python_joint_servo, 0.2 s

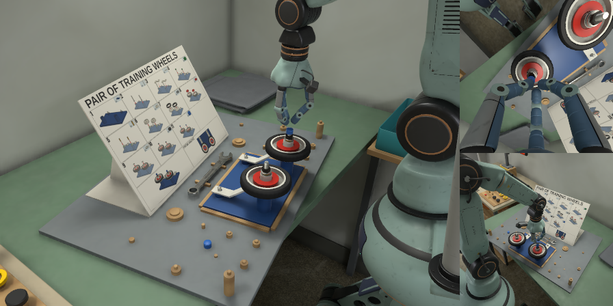R joints 14 -9 134 3 46 -31, 273 -70 193, 0 0 -100, 97 25 0, 8, tips 0 -13 146, 10 6 146, -10 6 146. Torso joints 240. Base. Camera 35 789 644, 35 -77 -53, -91 -42 0
arm.servo_j([0.248, -0.156, 2.338, 0.058, 0.797, -0.536])
arm.gripper.move(0.008)
arm.move_thumb(0.000, -0.013, 0.146)
arm.move_index(0.010, 0.006, 0.146)
arm.move_middle(-0.010, 0.006, 0.146)
torso.move(0.240)
base.move(0.000, 0.000, 0.000)

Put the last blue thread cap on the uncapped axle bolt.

arm.servo_j([0.098, -0.144, 2.330, 0.024, 0.787, -0.452])
arm.gripper.move(0.026)
arm.move_thumb(0.000, -0.020, 0.146)
arm.move_index(0.018, 0.011, 0.147)
arm.move_middle(-0.017, 0.010, 0.146)
